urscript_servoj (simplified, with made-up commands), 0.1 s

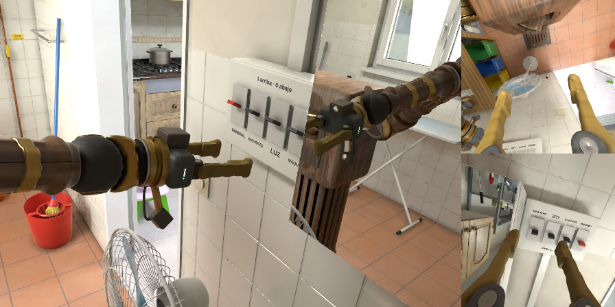R joints 166 46 9 107 15 21 -60, 614 -392 1413, 99 0 -17, 0 100 0, 66. L joints 165 -4 61 59 -13 -109 57, 297 -32 1537, 0 0 -100, 0 100 0, 100. Torso joints 550. Camera 299 -794 1649, 57 71 -41, 80 -60 8
right: servoj([2.8928, 0.8043, 0.1642, 1.8646, 0.2534, 0.3721, -1.0504])
right: rq_move(88)
left: servoj([2.8859, -0.0700, 1.0717, 1.0368, -0.2191, -1.9076, 0.9900])
left: rq_move(0)
set_torso([0.550])

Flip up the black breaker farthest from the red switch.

right: servoj([2.8907, 0.8022, 0.1653, 1.8612, 0.2552, 0.3689, -1.0492])
right: rq_move(1)
